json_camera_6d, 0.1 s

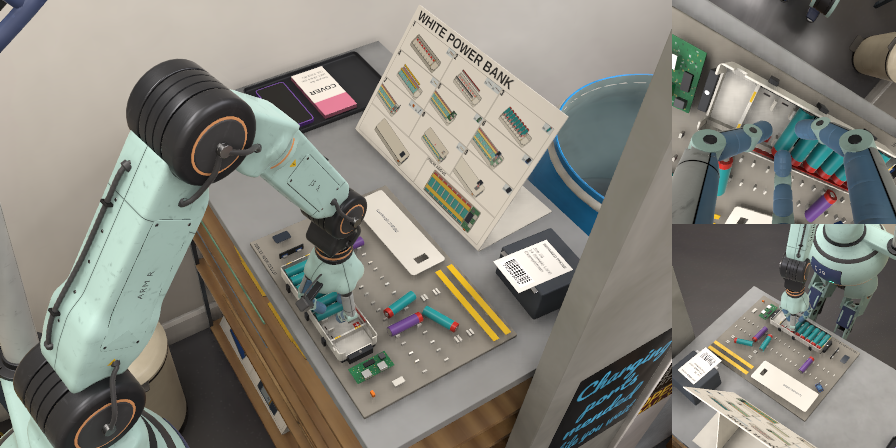R -3 141 1235, 0 66 75, -50 -65 58, 27, tips 0 -22 146, 19 10 146, -19 10 146. Base. Camera 1062, 0 -67 -74
{"arm": {"position": [-0.003, 0.141, 1.235], "rotation": [-0.868, 0.374, -0.327, -0.497, -0.649, 0.577], "gripper": 0.027, "thumb": [0.000, -0.022, 0.146], "index": [0.019, 0.010, 0.146], "middle": [-0.019, 0.010, 0.146]}, "base": [0.000, 0.000, 0.000]}

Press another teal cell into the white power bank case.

{"arm": {"position": [-0.002, 0.146, 1.241], "rotation": [-0.868, 0.371, -0.330, -0.496, -0.648, 0.578], "gripper": 0.028, "thumb": [0.000, -0.022, 0.147], "index": [0.019, 0.011, 0.147], "middle": [-0.019, 0.011, 0.147]}, "base": [0.000, 0.000, 0.000]}
